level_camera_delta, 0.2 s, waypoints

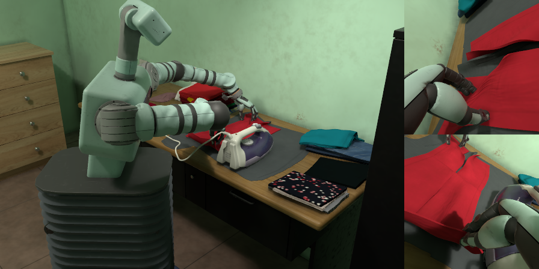R 45 736 1497, -16 98 15, 87 7 48, 0, tips 12 36 105, 19 44 106, 4 40 105. L 211 770 1822, 2 100 -3, -97 2 24, 35, tips 14 -21 106, 17 -65 107, 4 -73 105. Camera 788, 0 42 91, 100 1 0

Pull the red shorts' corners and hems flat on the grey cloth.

R501500500500500500500t507544469i495468480m501488492 L501491500500500500544t499532496i501480498m500491500
